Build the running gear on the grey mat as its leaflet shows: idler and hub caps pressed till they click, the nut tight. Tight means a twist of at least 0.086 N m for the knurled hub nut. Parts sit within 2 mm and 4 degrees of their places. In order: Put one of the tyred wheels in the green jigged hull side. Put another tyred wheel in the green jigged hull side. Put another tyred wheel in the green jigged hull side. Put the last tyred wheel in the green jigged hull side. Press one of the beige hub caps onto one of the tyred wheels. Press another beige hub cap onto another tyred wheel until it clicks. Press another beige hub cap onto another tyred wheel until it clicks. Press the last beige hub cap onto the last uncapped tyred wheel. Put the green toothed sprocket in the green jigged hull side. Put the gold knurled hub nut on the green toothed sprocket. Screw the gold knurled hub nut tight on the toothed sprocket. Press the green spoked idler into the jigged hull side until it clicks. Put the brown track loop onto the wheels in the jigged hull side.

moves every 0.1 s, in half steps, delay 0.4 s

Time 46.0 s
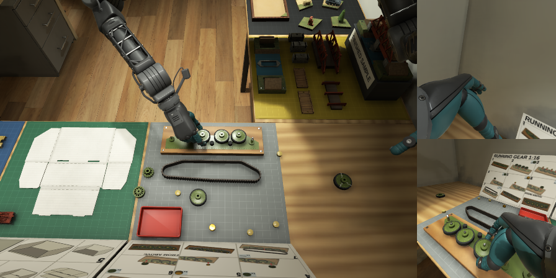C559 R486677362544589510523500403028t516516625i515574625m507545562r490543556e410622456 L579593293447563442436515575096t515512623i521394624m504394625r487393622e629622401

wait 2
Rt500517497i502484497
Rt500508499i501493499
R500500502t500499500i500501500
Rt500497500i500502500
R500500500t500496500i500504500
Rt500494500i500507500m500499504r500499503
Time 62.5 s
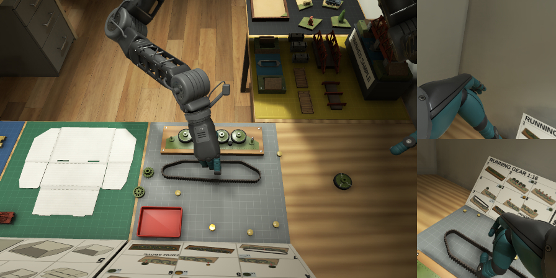C559 R501666333523597498507496400023t517521607i516575608m507544574r490540566e432633429 L579593293448563442436515575096t515512623i521394624m504394625r487393622e629622401

R574518418494486514500t500501500i500498500
R566536426494486512500t501504499i501495498m500500498r500500498
R556552434494490510500t500501500i500498500m499500500r500501500
R539554453496494508500i500502500m500500501r500500501
R523544471498496504500
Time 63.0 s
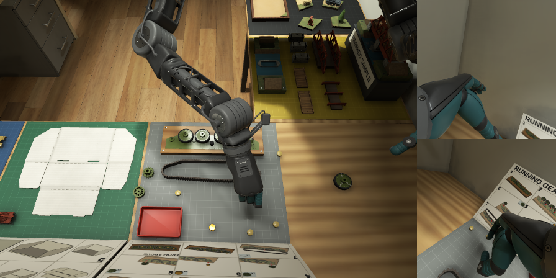C559 R522668311510599497522495403017t516524606i517568608m507544574r490540566e458629409 L579593293448563442436515575096t515512623i521394624m504394625r487393622e629622401

R508526486498498502500m500500501
R500512494
hold
hold
hold
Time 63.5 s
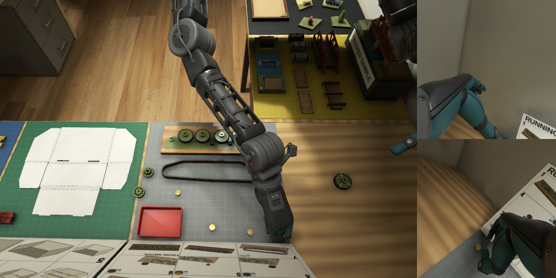C559 R535679296502600496532496405014t517526606i517567607m506544574r490540566e484621400 L579593293448563442436515575096t515512623i521394624m504394625r487393622e629622401

R504512502
R508524504
R510530504
R504528500e514496500
R500522498e510492498
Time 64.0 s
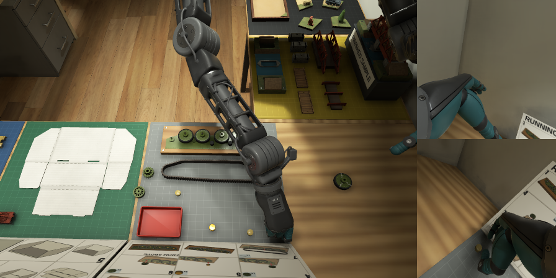C559 R535681295502600495532495405015t517526606i517568607m506544574r490540566e485620400 L579593293447563442436515575096t515512623i521394624m504394625r487393622e629622401

R498514498e506494498
R500506498e506496500
hold
hold
Rt501500500
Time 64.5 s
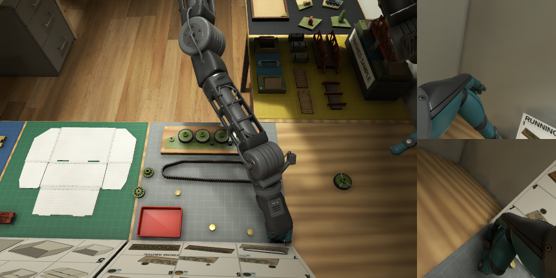C559 R536688296502600495532495405015t517526606i517568607m506544574r490540566e489620400 L579593293447563442436515575096t515512623i521394624m504394625r487393622e629622401

Rt501505500i500496500
hold
Ri500496500
Ri501496500
Ri501496500
Rt500502500i501496500
Rt500503500i500496500
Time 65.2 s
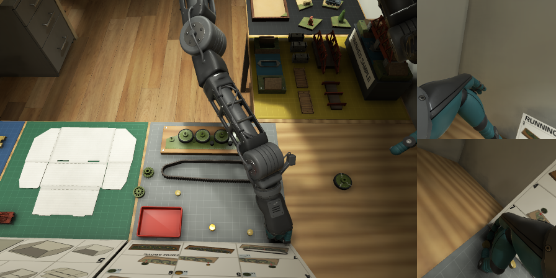C559 R536688296502600495532495405010t518529606i518565607m506544574r490540566e490619400 L579593293447563442436515575096t515512623i521394624m504394625r487393622e629622401

Rt500504500i500496500
R500502500t500501499i500499499r500500499
Rt500503498i500497498m500500497r500500497
Rt501505498i501495497
Rm500500497r500500497
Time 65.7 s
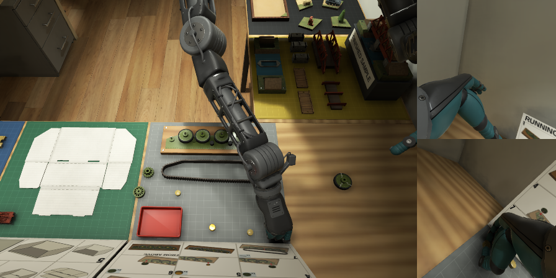C559 R537688296502600495532495405005t518532606i519560608m506543574r490540566e490619400 L579593293447563442436515575096t515512623i521394624m504394625r487393622e629622401

Rt500505498i501494497m500500497r500500497
Rm500500497r500500497
Ri501494498m500500497r500500497
R500496500m500500497r500501497
R498478504
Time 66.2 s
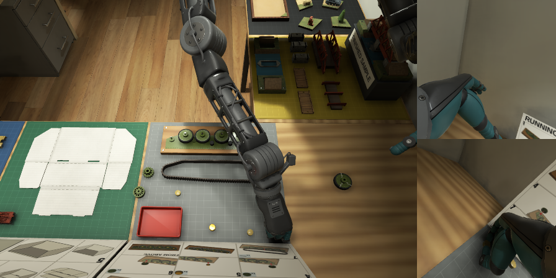C559 R536688296502600495532495405003t518533606i518559607m506544571r490540563e490619400 L579593293447563442436515575096t515512623i521394624m504394625r487393622e629622401

R496460512m500500497r500501498
R489462534500502500500
R484474557500504498500m500501497r500501498
R476484575500506498500
R473486587500508500500
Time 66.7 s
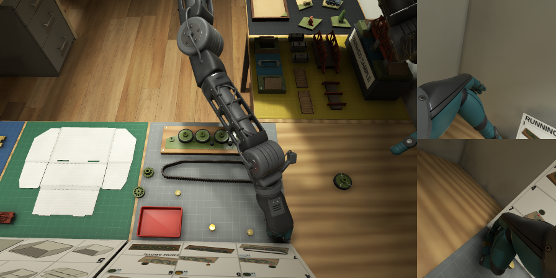C559 R536685296502600495532495405003t517533606i518559608m506544566r490541558e488620400 L579593293447563442436515575096t515512623i521394624m504394625r487393622e629622401

R471486595500508500500
R471488599502508500500e415520545
R469488599502506500500
R469488597502506500500
R469488597502508498500
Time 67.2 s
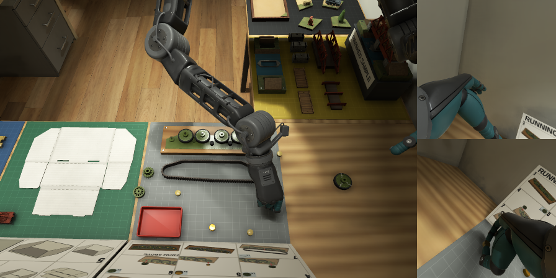C559 R530678314502600494526494404004t517533606i518559608m506545563r490542556e464629406 L579593293447563442436515575096t515512623i521394624m504394625r487393622e629622401

R469488597502508498500
R469490597502508500500e441502548
R469496595502506500500e445498546
R473502585502506500500
R480506563
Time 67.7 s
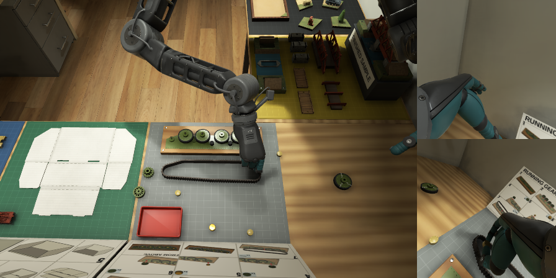C559 R522674340502600494520493402004t517533606i518559608m506545563r490542556e444633419 L579593293447563442436515575096t515512623i521394624m504394625r487393622e629622401

R487506538
R494504516
hold
hold
hold
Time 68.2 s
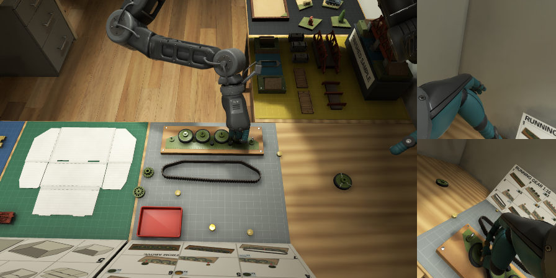C559 R515674361502600494515494401004t517533606i518559608m506545563r490542556e431634431 L579593293447563443436515575096t515512623i521394624m504394625r487393622e629622401

hold
R500500500500502500500
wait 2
R500502500t501507497i502491496r500501500
R500506500502498502500t501510496i502489494
R500510500
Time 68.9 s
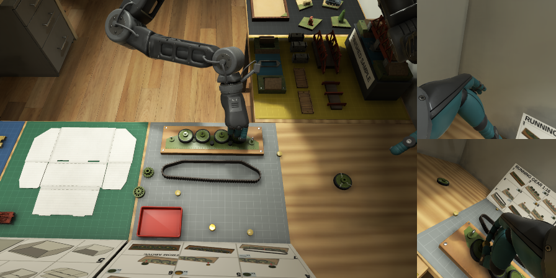C559 R515674362502600494514494401004t517533606i518559608m506545563r490542556e430634433 L579593293447563442436515575096t515512623i521394624m504394625r487393622e629622401

R500512500t501511495i501489494
R498510500t502511495i502489494
hold
R500502500
hold
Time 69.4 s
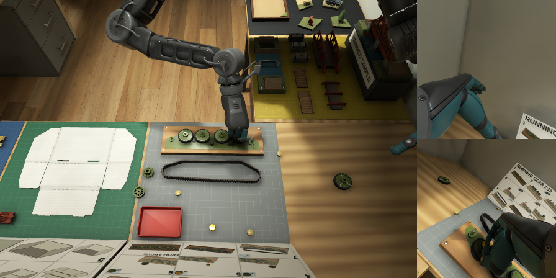C559 R515676362501600495515495401003t517533606i518559608m506545563r490543556e430634433 L579593293447563442436515575096t515512623i521394624m504394625r487393622e629622401

hold
R500502500
R500504500
R500506500
R500510500
R500514500
R500516500
R500518500
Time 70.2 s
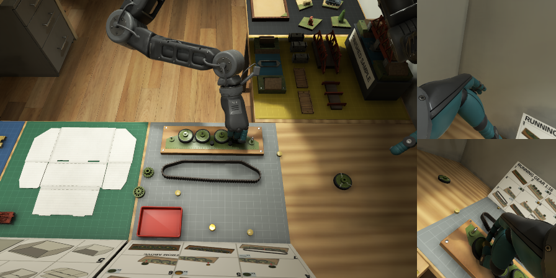C559 R514677362501600495515495401003t517533606i518559608m506545563r490543556e430635433 L579593293447563442436515575096t515512623i521394624m504394625r487393622e629622401

R502500500500500500500
hold
hold
R500500500
hold
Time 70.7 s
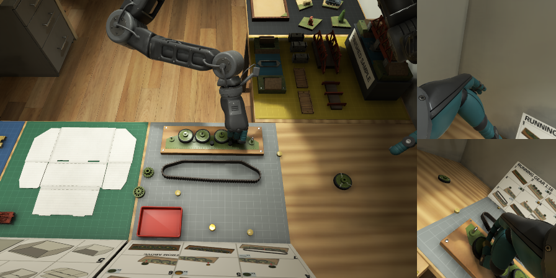C559 R514677362501600495515494401003t517534605i518558607m506545563r490543556e430635433 L578593293447563442436515575096t515512623i521394624m504394625r487393622e629622401

hold
Ri502490495
Rt501505498i501495498
Rt500499500i499500500
Rt500497500i500502500
R500500500t500495502i500504500
Rt500493501i499508499m500499503r500499503
Rt500495500i499507500m500499507r500499505
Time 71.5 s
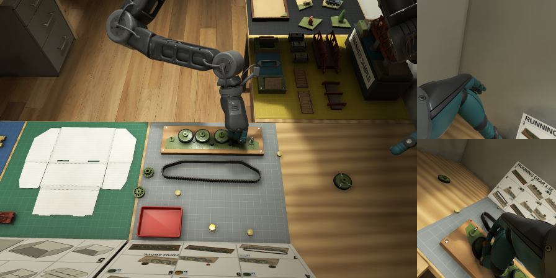C559 R514677362501600495515495401003t517533606i519559608m506545563r490543556e430635433 L579593293447563442436515575096t515512623i521394624m504394625r487393622e629622401

Rt500499499i499504500m500498507r500499505
Rm500500506r500499505
Rm500500504r500499505
Rm500501503r500499504
R504486500r500499502
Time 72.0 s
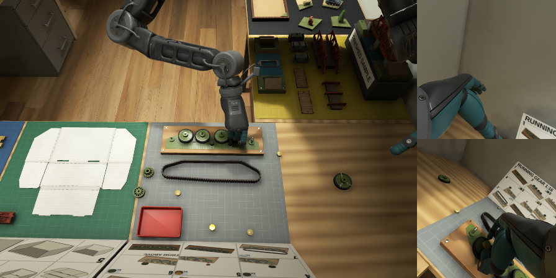C559 R514677362501600495515495401015t517526607i517567607m506543568r490542560e430635433 L579593293447563442436515575096t515512623i521394624m504394625r487393622e629622401

R508468498t500499500m500500501
R530470485
R559494474500502502500
R581514468
R587524465e581520454
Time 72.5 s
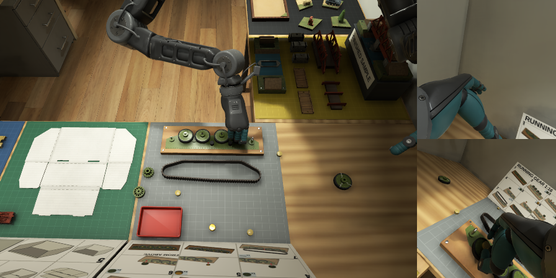C559 R515675362501600495515495401014t517527606i517568607m506544573r490540566e430635433 L579593293447563442436515575096t515512623i521394624m504394625r487393622e629622401

R581526466e577514460
R577526466e577512466
R565522472e563508476
R545516481
R524510489
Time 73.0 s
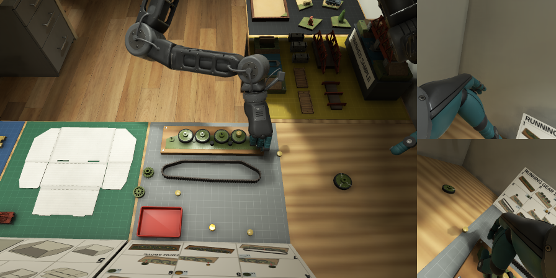C559 R532676354500600495514495401014t517526606i517568607m506543574r490540566e445639423 L579593293448563442436515575096t515512623i521394624m504394625r487393622e629622401

hold
R502500500
hold
hold
R500502500
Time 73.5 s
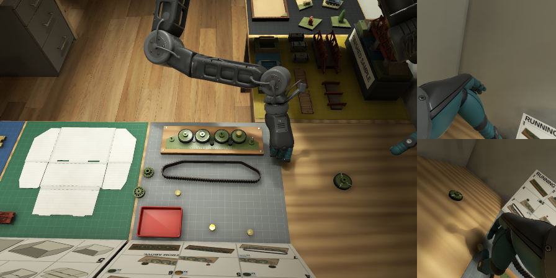C559 R545681349500600495514495401014t517526606i517568607m506543574r490540566e459641417 L579593293448563442436515575096t515512623i521394624m504394625r487393622e629622401

R502506500
R502508500
R504510500
R504510502
R504510502500498500500
R502510500
R502510500
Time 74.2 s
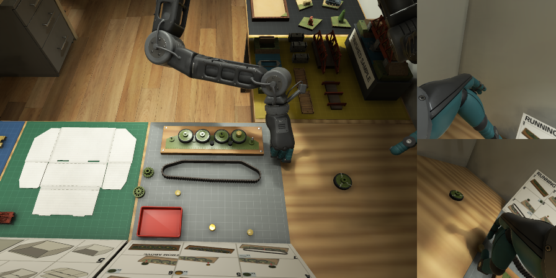C559 R545682349501600495514495401014t517526606i517568607m506543574r490540566e460641418 L579593293447563442436515575096t515512623i521394624m504394625r487393622e629622401

R502510500
R502510500
R500510500
R500510500
R500510500
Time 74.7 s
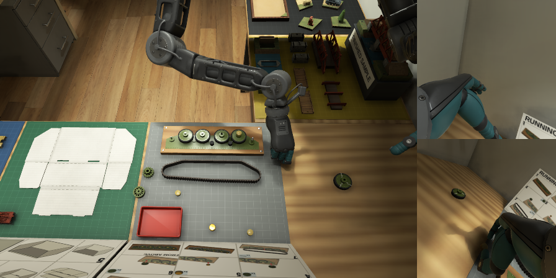C559 R546684349500600495515495401014t517526606i517568607m506543574r490540566e461642418 L579593293447563442436515575096t515512623i521394624m504394625r487393622e629622401

R500510500
R500510500
R500500500
Rt501500501
hold
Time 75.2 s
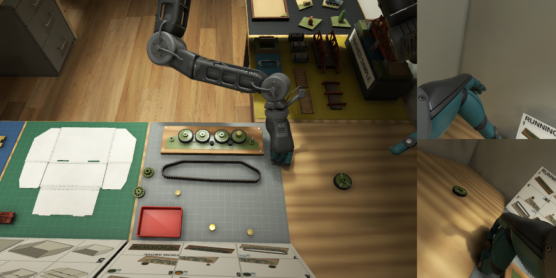C559 R546687349500600495515495401014t517526606i517568607m506543574r490540566e461643419 L579593293447563442436515575096t515512623i521394624m504394625r487393622e629622401

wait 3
R500500500t500505500i500495500
hold
Ri500495500
Rt500502500i500495500
Ri500495500
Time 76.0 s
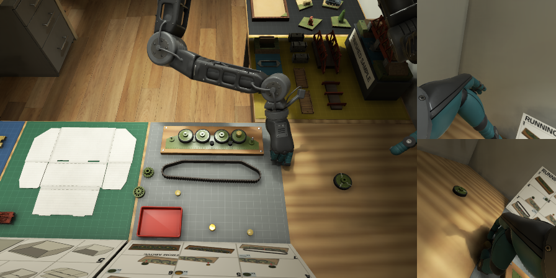C559 R546687349500600495515495401014t517526606i517568607m506543574r490540566e461643419 L579593293447563442436515575096t515512623i521394624m504394625r487393622e629622401

Rt500502500i500495500
Rt500499500i500499500
R500502500t500501498i500498498m500500499r500500499
Rt501504498i501496497m500500497r500500497
R500504500t501506497i501495497
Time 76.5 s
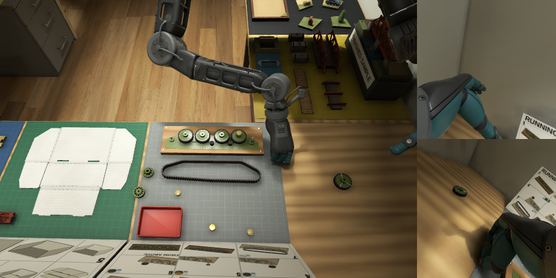C559 R546687349500600495515495401005t517531606i518560608m506543574r490540566e461643419 L579593293447563442436515575096t515512623i521394624m504394625r487393622e629622401

Rt501504498m500500497r500500497
Rt500505498i501494498m500500497r500500497
Rm500500497
Rm500500497r500500497
hold
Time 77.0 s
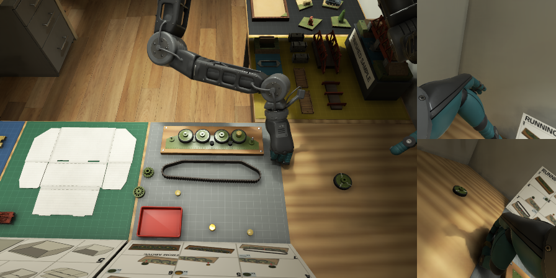C559 R546687349501600495515495401004t518532606i518559607m506543571r490540563e461643419 L579593293447563442436515575096t515512623i521394624m504394625r487393622e629622401

Ri501493497m500500497r500501497
hold
R498494500
R494472502m500501498r500501499
R480454505t500503498i501495497
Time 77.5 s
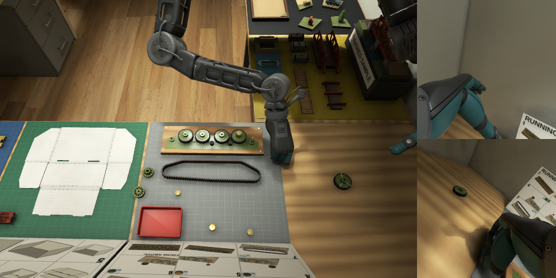C559 R546687349501600495515495401003t518533606i518559608m507543567r490540559e461643419 L579593293447563442436515575096t515512623i521394624m504394625r487393622e629622401

R448450514t500501499i501497498m500501499r500501499
R421454522m500500501r500500501
R407460529500502500500m500500502r500500502e413478531
R405464529502502498500t500502499i500496498e409474537
R403468529i500495498e411470543
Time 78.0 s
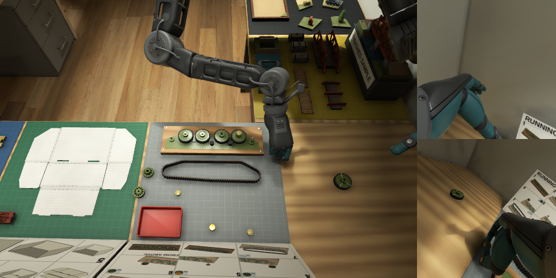C559 R543681350501600495515495401004t518533606i518559608m507544563r490542556e459642419 L579593293447563442436515575096t515512623i521394624m504394625r487393622e629622401

R401478529t500503498m500500499r500500499e413468549
R403498529t500504498i501494497r500501498
R415518527500502500500m500501498
R439526520
R464524511
